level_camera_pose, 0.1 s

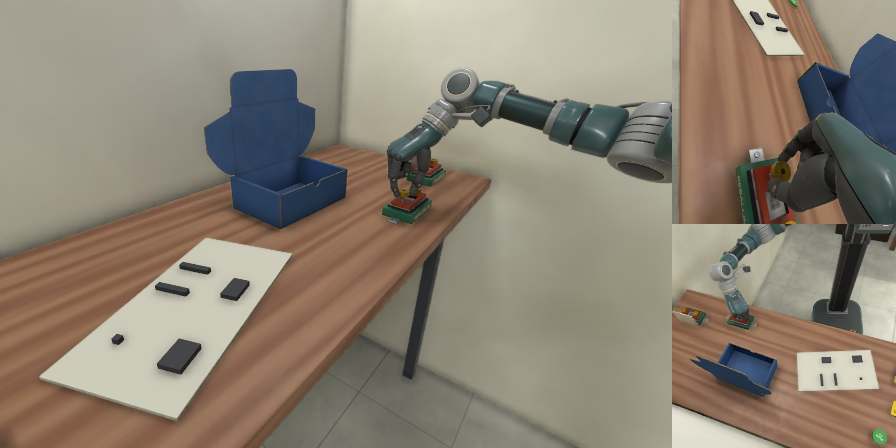R 160 283 712, 2 100 2, -96 2 -27, 10, tips 15 29 125, 15 64 126, 6 45 66, -10 42 59, -21 40 53. Base. Camera 345, 2 46 89, 100 -5 0
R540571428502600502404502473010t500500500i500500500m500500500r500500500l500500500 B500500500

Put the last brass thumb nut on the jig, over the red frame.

R540571428502600502404502473000t500506499i501494499l501500500
